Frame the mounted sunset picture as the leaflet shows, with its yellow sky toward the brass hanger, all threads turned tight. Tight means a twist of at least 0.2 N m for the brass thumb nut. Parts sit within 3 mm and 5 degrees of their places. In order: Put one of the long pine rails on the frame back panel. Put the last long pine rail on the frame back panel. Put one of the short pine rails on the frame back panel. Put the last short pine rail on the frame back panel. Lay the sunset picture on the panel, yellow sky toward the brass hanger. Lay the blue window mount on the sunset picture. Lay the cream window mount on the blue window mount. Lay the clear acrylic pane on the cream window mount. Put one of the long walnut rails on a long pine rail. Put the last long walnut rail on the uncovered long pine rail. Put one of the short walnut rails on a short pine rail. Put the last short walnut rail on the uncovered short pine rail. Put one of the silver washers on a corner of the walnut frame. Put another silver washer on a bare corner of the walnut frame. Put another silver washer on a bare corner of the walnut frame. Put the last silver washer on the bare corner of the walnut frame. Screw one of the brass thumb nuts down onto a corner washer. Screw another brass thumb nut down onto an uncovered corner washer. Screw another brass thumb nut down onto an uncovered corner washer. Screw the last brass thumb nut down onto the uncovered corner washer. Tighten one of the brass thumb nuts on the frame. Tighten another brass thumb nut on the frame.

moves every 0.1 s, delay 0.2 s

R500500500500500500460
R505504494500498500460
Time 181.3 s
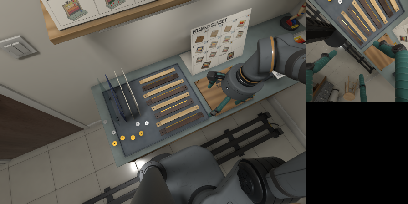C569 R568640303500600500460500592128e571535254 E566569

R513511485500495500460
R521517475500493500460
R527522468500491500460
R531525464500489500460
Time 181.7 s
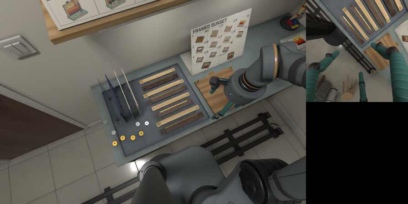C569 R571643299500600500455500589110e573535252 E566569

R531526463500489500460e520502486
R531526463500489500460e523505486
R531525463500489500468e522507487
R531525463500489500500e521508487
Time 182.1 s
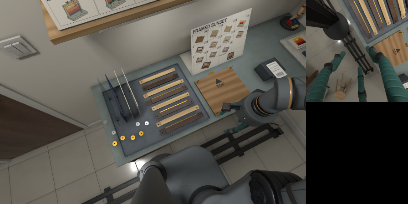C569 R584655283500600500442500581074e580535246 E566569

R531525464500489500500e522512487
R531525463500489500500e522514485
R531525463500489500500e522516484
R527522468500491500500e520515486
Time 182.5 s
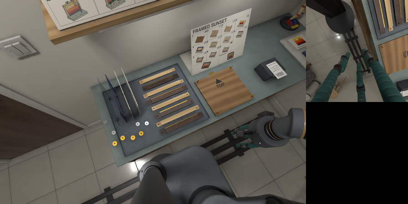C569 R598666267500600500428500570047e589539240 E566569

R521517476500493500500e516513488
R513510485500496500500e510509491
hold
R501500499
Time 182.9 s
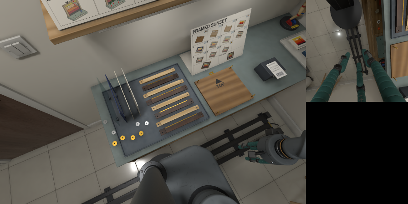C569 R608675254499600500420500560047e598546235 E566569

hold
hold
B500500502
B502500507
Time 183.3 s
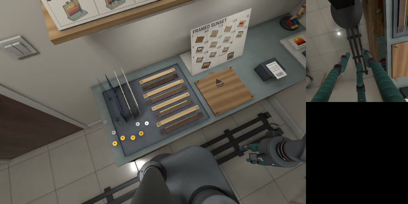C569 R609675254500600500420500560047e599547233 E566569

B503500514
B505500521
B506500527
B508500534
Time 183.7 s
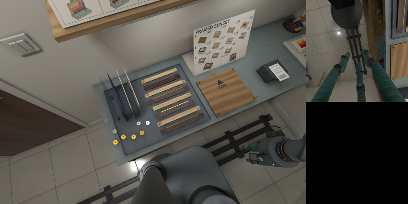C569 R609675254500600500420500560047e599547233 E566569

B510499540
B512499546
B514499552
B515497557
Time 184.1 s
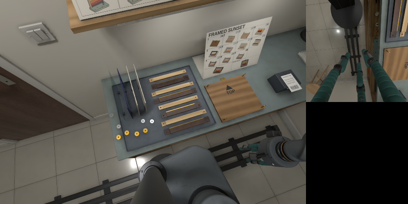C569 R609675254500600500420500560047e599547232 E566569

B516496562
B518496566
B520495570
B521493574
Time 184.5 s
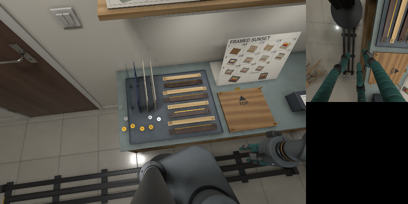C569 R609675254500600500420500560047e599547232 E566569

B521490577
B521489579
B522488581
B522486583
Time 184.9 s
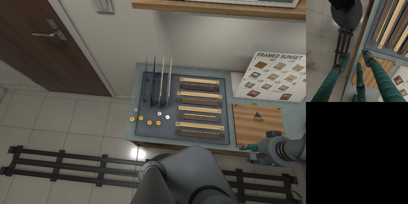C569 R609675254500600500420500560047e598547232 E566569

B522484584
B520482584
B519481583
B518481582
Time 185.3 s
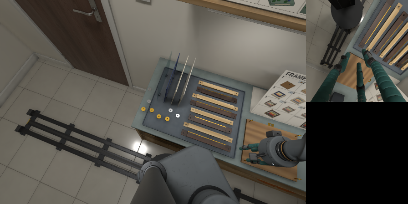C569 R609675254500600500420500560047e598547232 E566569

B516481581
B514480579
B511480576
B510481573
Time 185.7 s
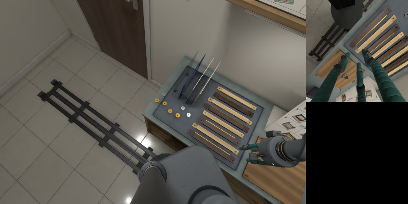C569 R609675254500600500420500560047e598547232 E566569

B509482569
B507483565
B505484561
B504485556
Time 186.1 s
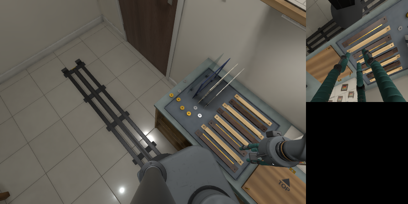C569 R609675254500600500420500560047e599547233 E566569

B503487551
B502489545
B501491539
B501492532
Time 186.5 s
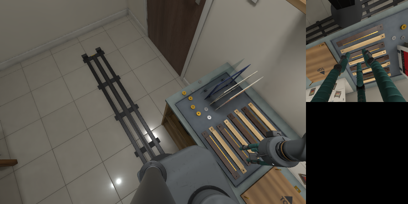C569 R609675254500600500420500560047e599547233 E566569

B501494526
B500495519
B500497512
B500499506
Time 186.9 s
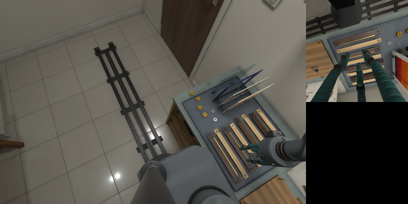C569 R609675254500600500420500560047e599547234 E566569

hold
hold
hold
hold
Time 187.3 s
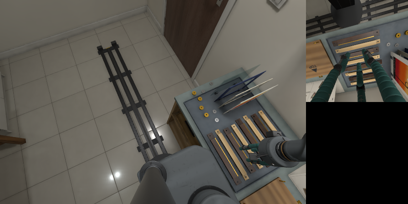C569 R609675254500600500420500560047e599547234 E566569

E490498
E469494
E440488
E409481
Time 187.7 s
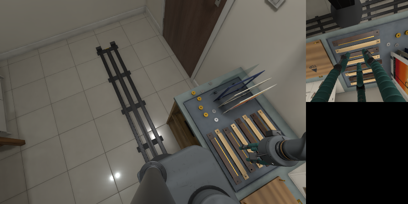C569 R608675256500600500419500558047e599547236 E565569

E382475
E361471
E346468
E340467
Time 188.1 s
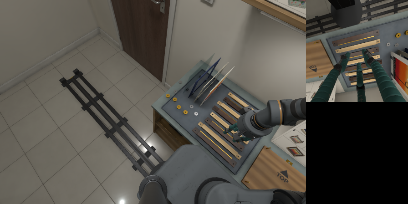C564 R592677295500600500402500522047e591548273 E542564

E342468
E352470
E370473
E395478
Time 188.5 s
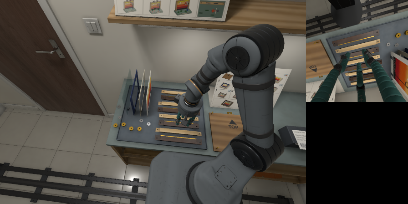C556 R532679338500600500411500455047e546551320 E502556

E425484
E457491
hold
hold
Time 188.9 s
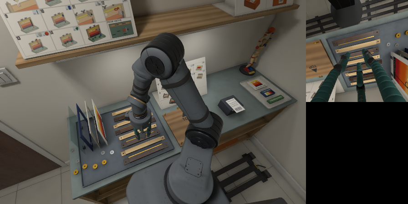C551 R483681340500600500439500421047e503552330 E477551

hold
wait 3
R500501500
R500505500e500505500
R500513500e500513500
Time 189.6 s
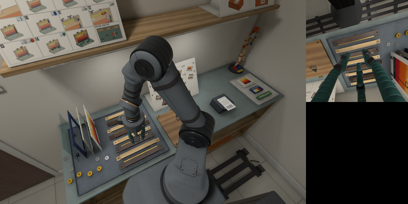C550 R479681339500600500443500418047e499552330 E474550

R500520500e499520500
R500525500e498524501
R500525500e497524501
R500524500e499523501
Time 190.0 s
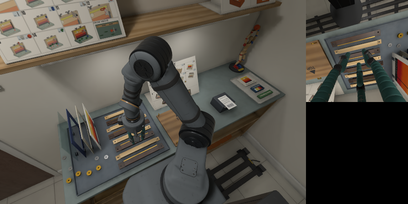C550 R479681339500600500443500418047e498553330 E474550

R500520500e500520500
R500517500e500517500
R500515500e501516499
R500513500e505515498
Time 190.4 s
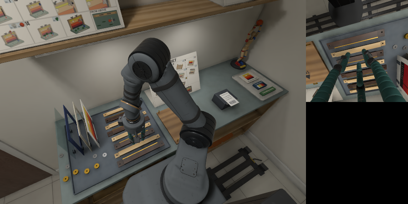C550 R479683339500600500443500418047e498554331 E474550

R500508500e505510498
hold
hold
hold
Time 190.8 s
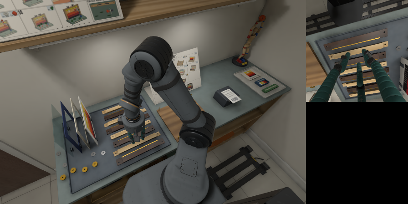C550 R479681339500600500443500418047e499553330 E474550

hold
R500510498500499500500
R499521496500498500500
R498524497
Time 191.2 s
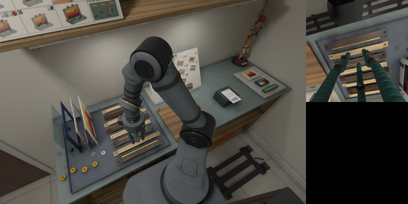C550 R479682339500600500443500418047e499553330 E474550

R499520499
R501512500
Re504504497
Re506502496
